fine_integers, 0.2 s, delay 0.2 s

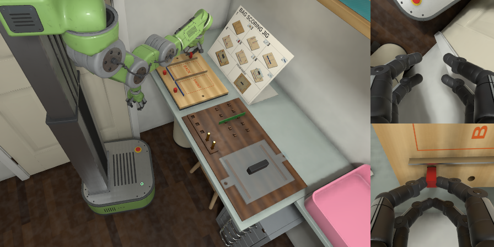R 482 298 945, -6 37 -93, -97 -24 -3, 8, tips 18 -12 146, 18 11 145, -18 5 145, -18 -5 145. L 169 241 600, -2 13 -99, -84 53 9, 29, tips 18 23 147, 18 -22 147, -18 -22 147, -18 23 147. Base. Camera 166 -769 1817, 18 55 -81, 98 -20 8
48167,29758,94528,-22495,17556,3992,764,1824,-1238,14572,1842,1126,14539,-1842,506,14536,-1842,-461,14543,16884,24144,60043,-14792,27098,1962,2942,1842,2301,14656,1842,-2241,14659,-1842,-2242,14659,-1842,2291,14656,0,0,0

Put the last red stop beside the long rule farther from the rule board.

48195,29829,93684,-22490,17553,4000,22,1826,872,13502,1842,-1914,12788,-1842,-2458,12566,-1842,2501,12573,16917,24155,60022,-14789,27091,1968,2939,1842,2259,14635,1842,-2267,14644,-1842,-2268,14644,-1842,2252,14621,-2,0,0
